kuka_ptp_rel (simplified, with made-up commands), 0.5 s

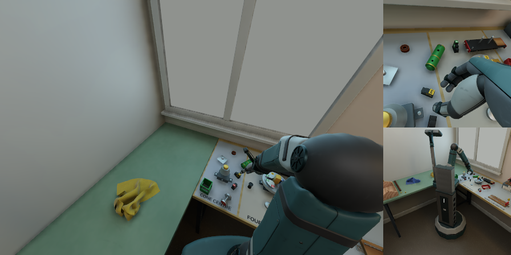R joints 25 6 139 9 52, 440 -141 113, 23 42 -88, 36 -87 -32, 33, tips 15 22 125, 24 70 126, 7 70 126. Torso joints 618. Base. Camera 27 171 744, 80 -2 -61, -3 -100 0

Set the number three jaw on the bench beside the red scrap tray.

PTP_REL {A1 -0.62, A2 1.13, A3 1.05, A4 -3.57, A5 -2.13}
GRIP(32.8)
